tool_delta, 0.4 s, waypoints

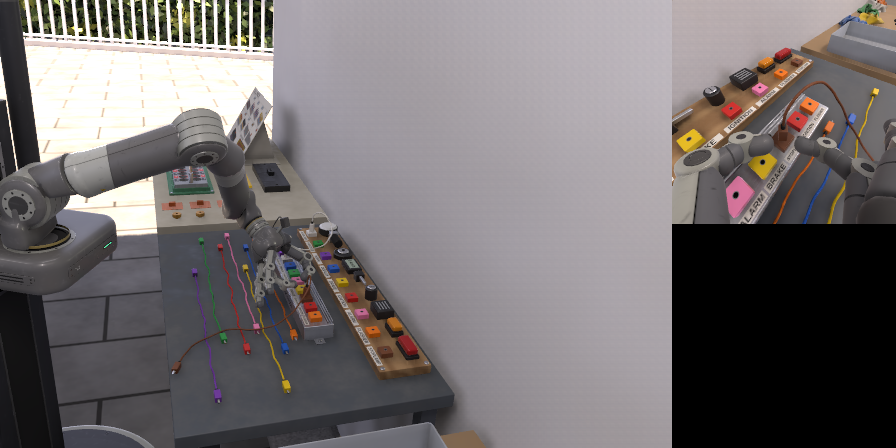R -48 777 1411, 65 56 -51, -62 1 -78, 24, tips 0 -25 158, 30 124 157, 0 23 160, -30 124 157. Base. Camera 863, 2 39 92, 100 -6 0

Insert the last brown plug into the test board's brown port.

R529533444509479491499t500500500i500501500m500500499r500500500 B500500500
